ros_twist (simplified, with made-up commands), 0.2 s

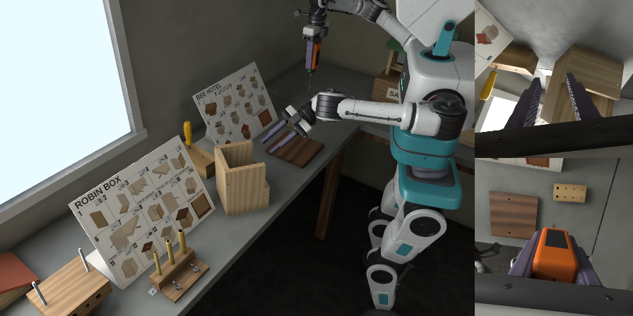R 473 -263 331, 0 0 -100, -36 -93 0, 42. L 569 82 130, 64 53 -56, -76 53 -37, 44. Base. Camera 330 1258 985, 24 -76 -61, -96 -29 -1

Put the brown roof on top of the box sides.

right_twist: {linear: {x: 0.000, y: 0.000, z: 0.000}, angular: {x: 0.00, y: 0.00, z: 0.00}}
right_gripper: {position: 0.032}
left_twist: {linear: {x: -0.010, y: -0.122, z: -0.036}, angular: {x: -0.98, y: -0.13, z: 0.64}}
left_gripper: {position: 0.044}
cmd_vel: {linear: {x: 0.000, y: 0.000}, angular: {z: 0.00}}
